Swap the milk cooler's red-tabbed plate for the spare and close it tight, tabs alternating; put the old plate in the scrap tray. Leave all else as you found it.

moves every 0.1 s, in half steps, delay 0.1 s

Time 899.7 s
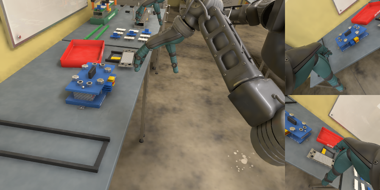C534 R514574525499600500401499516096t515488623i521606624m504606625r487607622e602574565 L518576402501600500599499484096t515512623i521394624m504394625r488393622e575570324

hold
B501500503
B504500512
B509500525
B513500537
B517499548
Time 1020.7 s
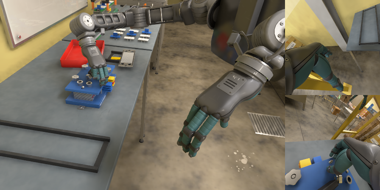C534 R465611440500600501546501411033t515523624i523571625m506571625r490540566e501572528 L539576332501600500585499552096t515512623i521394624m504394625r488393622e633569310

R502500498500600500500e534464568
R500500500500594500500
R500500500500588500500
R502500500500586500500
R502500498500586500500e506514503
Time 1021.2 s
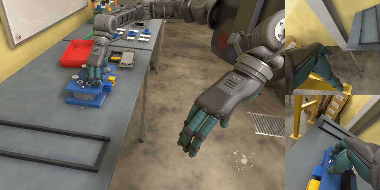C534 R465611439500600501461501408034t515522624i523571625m506572625r490540566e509565544 L539576331501600500585499553096t515512623i521394624m504394625r488393622e633569310

R500500500500590502500m500499500e501538488
R495502505502574502500t500506500i500495500m499496500
R493506505502538500500m499497501
Ri500495500m499497501
R500506502t500504500i500495500m500496501
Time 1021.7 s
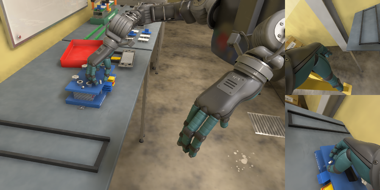C534 R465610439499600499418499443024t515527624i523567625m507566625r490540566e509570542 L539576331501600500585499552096t515512623i521394624m504394625r488393622e633569310

Rt500504500i500495500m500496500
Rt500504500i500495500m500495500
Rt500504500i500494500m500495500
Rt500504500i500494500m500495500
Rt500504500i500494500m500495500
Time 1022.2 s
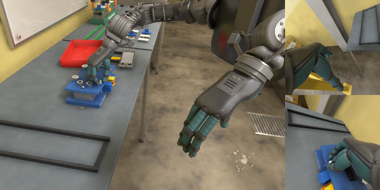C534 R465611439500600500418500442012t515533624i524560626m506560625r490540566e509570542 L539576331501600500585499553096t515512623i521394624m504394625r488393622e633569310

Rt500504500i500494500m500495500
R500500500500496500500t500505500i500494500m500495500
R500500500500468500500t500505500m500495500
R500500502500434498500t500505500i500497499m500496500
R500500502498416498500t500505498i499497498m500497498r500500499
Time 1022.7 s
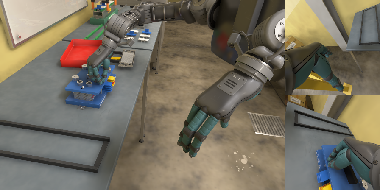C534 R465611439500600501428500430000t515538625i524552626m506553626r490540566e509569543 L539576331501600500585499552096t515512623i521394624m504394625r488393622e633569310

R498498500498412500500t501511495i498494497m499495496r500500497
R500498498498412502500t501518492i497490496m499492495
R498496498498410500500r500500497e480512470
R498494498498406500500t501517493r500500497
R498492496498400500500
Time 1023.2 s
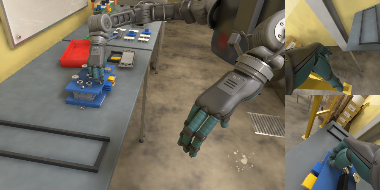C534 R465611440500600501501501400000t517542623i523548624m506550624r490541563e508569541 L539576332501600500585499552096t515512623i521394624m504394625r488393622e633569310

R499492494498394500500i498493497m500495497r500500497
R499490494498390500500r500501497e457514406
R501490494498390500500e458498404
R503490494500420500500r500501497
R503494494500462500500t500515494m500499500
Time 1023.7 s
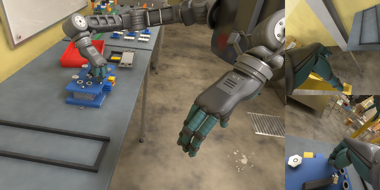C534 R464610440500600499582500442000t517543623i522548624m506545621r490541558e498574521 L539576331501600500585500553096t515512623i521394624m504394625r488393622e633569310

Ri499492497r500501498
hold
Rt501516493r500501499
Rt500511495i498496498m500504501r500500501
Rt499496499i500507500m501515503r500499505
R505502493502498502500t499482501i501519501m501522504r500500507
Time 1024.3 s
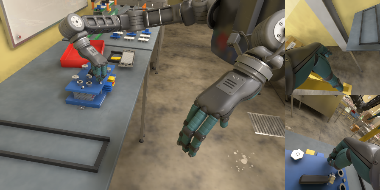C534 R464610440500600499586500450000t516542623i524549625m506545621r490543556e497573517 L539576332501600500585499552096t515512623i521394624m504394625r488393622e633569310

R505506495502500500500t498484502m501517504r500498508
R504508500502532500500t499486502i499516500m500516503r500498506
R500504502502576500500t500492501i498508500m500509501
R498502504502602500500
R500500504502610500500e540476596
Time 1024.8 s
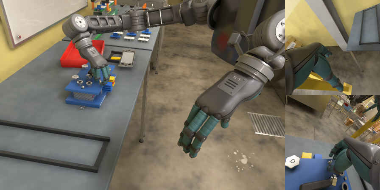C534 R465611439500600500571500430030t515525625i524570625m506569625r490540566e499574523 L539576331501600500585499553096t515512623i521394624m504394625r488393622e633569310

R502500500500606500500
R502500500500600500500
R502502500500596500500
R502500500500590500500
R502500500500586500500
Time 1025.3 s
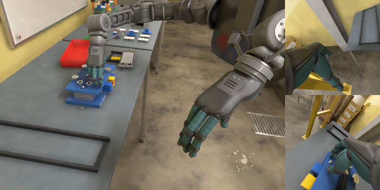C534 R465611439500600501485501401034t515522625i523571626m507572625r490540566e508567542 L539576331501600500585499552096t515512623i521394624m504394625r488393622e633569310

R502502498500586500500e509518505
R500502498500592502500e502552480
R494502503502576502500t500508500i501493500m499495500
R491504507502540500500m498496501e498530484
Ri500493500m498497501
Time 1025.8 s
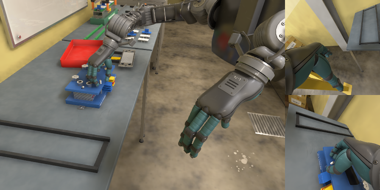C534 R466610438499600499421499438031t515523625i523570626m508568624r490540566e510572542 L539576331501600500585499553096t515512623i521394624m504394625r488393622e633569310

Rt500506499i500493499m499496500
Rt500505499i500493499m500495500
Rt500505500i500494500m500495500
Ri500495500m500496500
Rt500503500i500495500m500495500
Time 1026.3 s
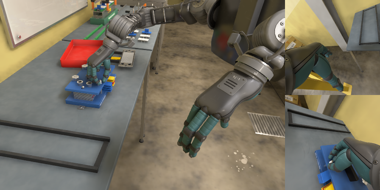C534 R465611439500600500418500443011t515534624i524559625m506561625r490540566e510574541 L539576331501600500585499553096t515512623i521394624m504394625r487393622e633569310

Rt500505500i500494500m500495500
Ri500495500m500495500
R500500500500492500500t499505500i500496500m500495500
R500500502500458500500t500502500i499498500m500499500
R500500502500426500500t501509497i499496498m500497498r500501499e507470521
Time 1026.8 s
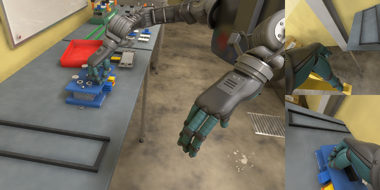C534 R465611439500600500419500441000t515538625i524552626m506554625r490540566e510574541 L539576331501600500585499552096t515512623i521394624m504394625r488393622e633569310

R498500500498412500500t501515494i498493497m500495496r500500497
R498498500498412498500t501519491i498491495m499492495
R498496498498410500500t501518492i498493497r500500497
R497494494496406500500t501517493i498494498m499492497r500500497
R497492492496400500500
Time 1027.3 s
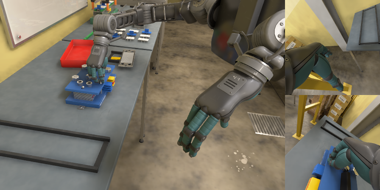C534 R465611440500600502481502402000t516543623i523547624m505550622r490540563e509571542 L539576332501600500585499552096t515512623i521394624m504394625r488393622e633569310

R497492492498394500500r500500497
R499492492498392500500t501517493i497492496r500501497
R501492492498390498500e454502403
R503492492500398498500r500501497e459490408
R503492492500436500500
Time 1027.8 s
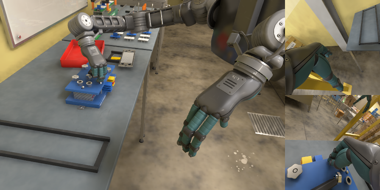C534 R464611440499600500569500427000t515543623i523548625m505545621r490541559e500576523 L539576332501600500585499553096t515512623i521394624m504394625r488393622e633569310

Rr500501498
Rr500501499
Rr500502499
Rt502516493i499493497
R505498493500498500500t501506497i500501500m500507502r500499502
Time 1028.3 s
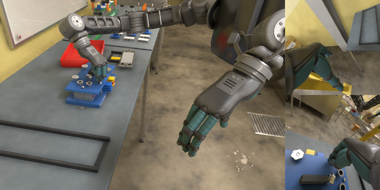C534 R464610440499600500586501449000t515543623i523548624m505545621r490543556e497575516 L539576332500600500585499552096t515512623i521394624m504394625r488393622e633570310

R505500493t500489501i502515502m501519504r500497506
R505504493t499479501i501520501m501525504r500499507
R505508495500510498500t499491501i500510500m501512503r500500507
R502506500502548500500t499487500i499512499m501511500r500499505
R500502504502588500500t500494500m500505500
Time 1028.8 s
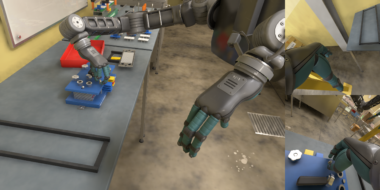C534 R465611439500600500585500448022t515528624i525565626m506566625r490541563e497576516 L539576331501600500585499553096t515512623i521394624m504394625r488393622e633570310

R500500504502606500500i500507500m500506500
R502500502500610500500
R502500498498604500500
R502500498498598500500
R500500500500594500500
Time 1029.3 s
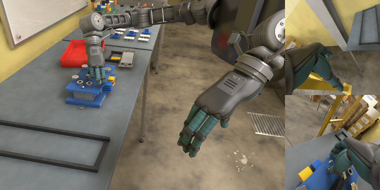C534 R465611439500600501513501401034t515522624i524571625m506572625r490540566e506573537 L539576331501600500585499552096t515512623i521394624m504394625r488393622e633570310

R502500500500590500500
R502500498500588500500e511508511
R502502498500592500500e509548487
R498502500500590500500t500506500i500496500m500495500
R495504505500558500500e499538478
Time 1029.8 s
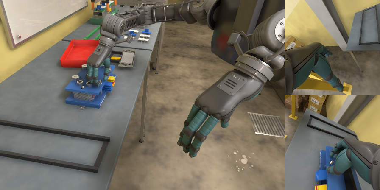C534 R466610438500600500436500424034t515522624i524571625m507571625r490540566e511573543 L539576331501600500585499553096t515512623i521394624m504394625r488393622e633569310

R495506507502522498500i500496500m499497501
Rt500504500i500495500m499496501
Rt500504500m500496500
R500502498t500504500i500495500m500495500
Rt500504500i500495500m500495500
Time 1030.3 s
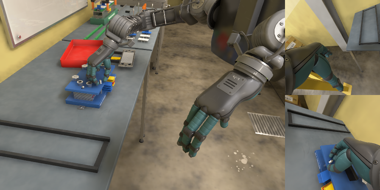C534 R465611439500600500418500443020t515530624i524565625m506564625r490540566e511578540 L539576331501600500585499552096t515512623i521394624m504394625r488393622e633569310

Rt500504500i500495500m500495500
Rt500504500i500495500m500495500
Rt500504500i500495500m500495500
R500500500500498500500t500504500i500495500m500495500
R500500500500470500500t500504500i500495500m500495500
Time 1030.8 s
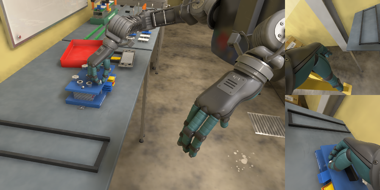C534 R465611439500600500418500443006t515536624i524557625m506556625r490540566e511578540 L539576331501600500585499553096t515512623i521394624m504394625r488393622e633569310

R500500500500432500500t500505500i500495500m500495500e505470524
R500498502498412500500t500504499i499498499m500498499
R500498502498410500500t501511496i498496498m499496497r500501498
R498500500498408500500t501518492i498494496m499492494r500500497
R498498498498404500500t501518492i498493497m499491495
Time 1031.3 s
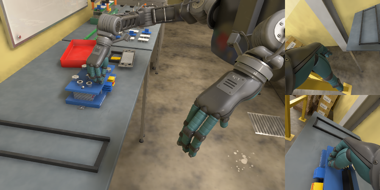C534 R465611440500600501462501408000t516539624i523552625m506553626r490540565e511574543 L539576331501600500585499552096t515512623i521394624m504394625r488393622e633569310

R498494496498402500500t501518492i499493497m500491496r500500497
R497492494498398500500t500516493r500500497
R499492494498392500500m500495498e457514412
R501490494498388500500r500501497e454498405
R502490496498394502500e459490406
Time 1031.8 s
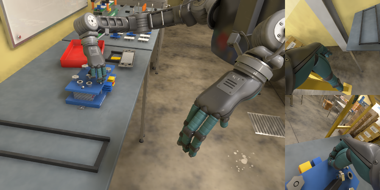C534 R464611440500600500550500413000t519542623i524550624m506547623r490540561e503579528 L539576331501600500585499553096t515512623i521394624m504394625r488393622e633569310

R503490496500430500500e474490437
R503496496502470500500i498494498r500501497
Rt499516494
hold
Rt499514494r500501499
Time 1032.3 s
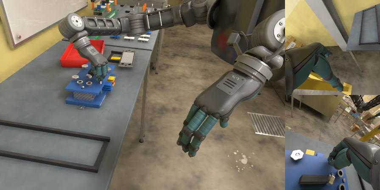C534 R464610440500600500586500450000t518543623i524550624m506544621r490542557e498578515 L539576332501600500585499552096t515512623i521394624m504394625r488393622e633569310

R505502493t499507497i499499499m500506502r500500502
Rt498491500i500511501m502518504r500499505
R505506495500498500500t497479501i501518501m502527504r500497507
R503510496500504500500t497489502i501508501m501513504r500498507
R502510500502540502500t498485501i500512500m499514501r500499506
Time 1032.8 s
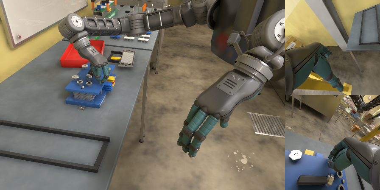C534 R465610439500600499587499450017t516532624i524563626m507564625r490540562e498578514 L539576331501600500585499553096t515512623i521394624m504394625r488393622e633569310

R500502504502582502500t499493500m499506500
R500500504502606500500t500494500
R500500502500610498500
R502500500500608500500
R502500500500604500500
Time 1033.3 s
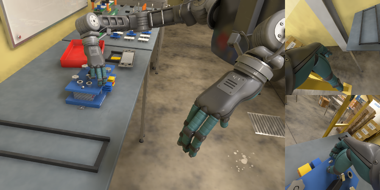C534 R465611439500600501526501403034t515522624i524571625m506571625r490540566e505578531 L539576331501600500585499552096t515512623i521394624m504394625r488393622e633569310

R502500500500598500500
R502500500500592500500
R502500498500592500500e517524508
R502500496500598500500e514564482
R498502500500592500500t500506500i500495500m499495500
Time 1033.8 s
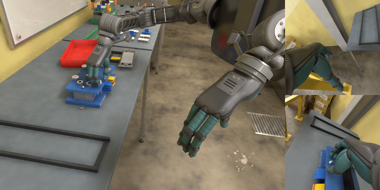C534 R465611439500600500442501419034t515522625i524571625m508571625r490540566e511574543 L539576331501600500585499552096t515512623i521394624m504394625r488393622e633569310

R493504505502556502500
Rt500506500i500495500m499497501
Rt500505500i500495500m500497501
R502502500500500498500t500505500i500495500m500496501
Rt500505500i500495500m500495500
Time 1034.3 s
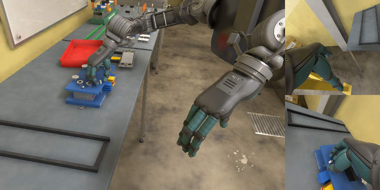C534 R465611439500600500418500443019t515530625i524564625m506564625r490540566e512582539 L539576331501600500585499552096t515512623i521394624m504394625r488393622e633569310

Rt500505500i500495500m500494500
Rt500505500i500495500m500494500
Rt500505500i500495500m500495500
Rt500505500i500495500m500494500
R500500500500498500500t500505500i500494500m500494500
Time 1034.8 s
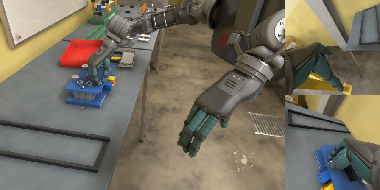C534 R465611439500600500418500443004t515537625i524557626m506556626r490540566e512582539 L539576331501600500585499553096t515512623i521394624m504394625r488393622e633569310

R500500500500470500500t500501500i500494500m500499500
R500500500500430500500t500507498i499498499m500497498r500500499
R500500500500408500500t501514494i498496497m499494496r500500497e494456521
R498498500498406500500t501520491i498494496m499491495e487458508
R498498500498408498500m499491495r500500497
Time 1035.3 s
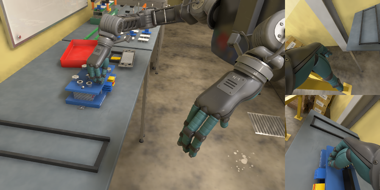C534 R465611440500600501456501410000t517540624i523551624m506553625r490540565e512576542 L539576332501600500585499553096t515512623i521394624m504394625r488393622e633569310

R496496498498406500500t500518492m500491495r500500497
R497492494498402500500t500517493
R497492492498396500500m500495498r500500497
R499490492498390500500r500501497
R501490494498388500500
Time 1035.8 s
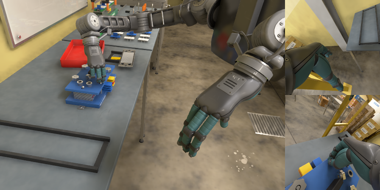C534 R464611440500600501543501410000t519543623i523551624m506547623r490540560e505579532 L539576332501600500585499552096t515512623i521394624m504394625r488393622e633569310

R501490494498396500500i498493497r500501497
R503490494500434500500
R503494494502474500500r500501498
hold
Rt499515494r500502499
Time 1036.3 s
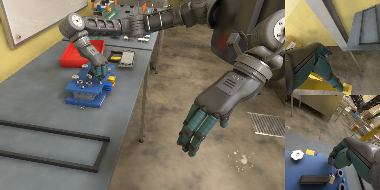C534 R464610440500600500586500449000t518544623i523552624m506544621r490542557e498579514 L539576332501600500585499552096t515512623i521394624m504394625r488393622e633569310

Rt499511496i499495498m500502501
R505504495t498503498i499500499m501508502r500500502
R505506495500498500500t498488501i501511501m501520504r500499505
R503508496t497478501i500518500m501522503r500496508
R503512496502506500500t497489501i500507501m500511503r500498507e503500508
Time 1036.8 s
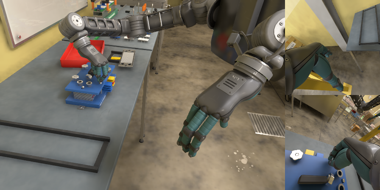C534 R464610439500600499587500450002t517539623i524558625m507556623r490542559e498579514 L539576331501600500585499553096t515512623i521394624m504394625r488393622e633569310

R502508500502544500500t498486501i500510500m500511501r500499505e513500543
R500502504502586500500t500494500
R501502506502608500500i500506500m500507500
R502502502500610500500r500500501
R502500498500606500500t500499500
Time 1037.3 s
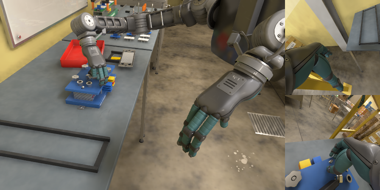C534 R465611440499600501542501409033t515523624i524571625m507571625r490540566e503579527 L539576332501600500585499552096t515512623i521394624m504394625r488393622e633570310

R502498498500602500500
R502498500498598500500
R502500500498594500500e522490534
R504502498500594500500e519534504
R502502496502600500500e511566475
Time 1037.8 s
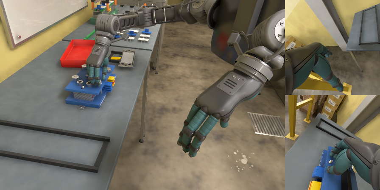C534 R465611439500600501455501411034t515522624i524571625m507572625r490540566e511574543 L539576332501600500585499552096t515512623i521394624m504394625r488393622e633569310

R498502500500588500500t500505500i500495500m499495500
R491502507500550500500
Ri500495500m499497501
R498506504t500504500i500495500m500496501
Ri500495500m500496500
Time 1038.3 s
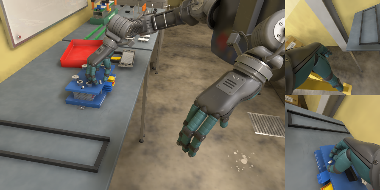C534 R464611440500600499418499443024t515527624i524566625m506566625r490540566e512583539 L539576332501600500585499552096t515512623i521394624m504394625r488393622e633569310

Rt500504500i500495500m500495500
R500500500502500500500t500504500i500495500m500495500
Rt500504500i500495500m500495500
Rt500504500i500495500m500495500
R500500500t500504500i500495500m500495500
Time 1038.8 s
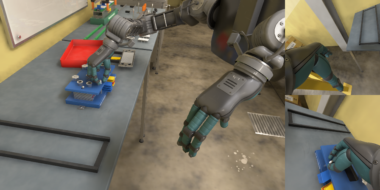C534 R465611439500600500418500443011t515532624i524558626m506558625r490540566e512584538 L539576331501600500585499552096t515512623i521394624m504394625r488393622e633569310

Rt500504500i500495500m500495500
Rt500504500i500494500m500495500
Rt500504500m500499500
R500500500500482500500t499504500
R500500500500442500500t500503499i499498499m500497498
